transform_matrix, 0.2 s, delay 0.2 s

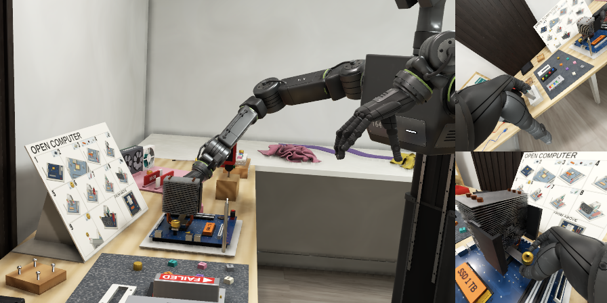R 550 -336 62, 19 53 -83, 95 -32 1, 18, tips 13 18 104, 13 61 105, 6 37 63, -8 34 56, -18 33 50. L 494 294 351, 0 0 -100, -87 50 0, 81, tips 13 10 103, 18 -89 104, 3 -90 105, -11 -90 102, -24 -88 86. Base. Camera 1113 924 513, -47 -86 -20, -88 47 6
right matrix: 0.262 0.946 0.191 0.550 0.782 -0.324 0.532 -0.336 0.565 0.010 -0.825 0.062; gripper: 0.018; thumb: 0.013 0.018 0.104; index: 0.013 0.061 0.105; middle: 0.006 0.037 0.063; ring: -0.008 0.034 0.056; little: -0.018 0.033 0.050
left matrix: -0.501 -0.866 0.002 0.494 -0.866 0.501 -0.002 0.294 0.001 -0.003 -1.000 0.351; gripper: 0.081; thumb: 0.013 0.010 0.103; index: 0.018 -0.089 0.104; middle: 0.003 -0.090 0.105; ring: -0.011 -0.090 0.102; little: -0.024 -0.088 0.086
base: 0.000 0.000 0.000

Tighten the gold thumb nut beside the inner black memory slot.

right matrix: 0.261 0.946 0.194 0.550 0.779 -0.325 0.537 -0.336 0.571 0.011 -0.821 0.062; gripper: 0.012; thumb: 0.013 0.022 0.104; index: 0.013 0.057 0.105; middle: 0.006 0.037 0.062; ring: -0.008 0.034 0.055
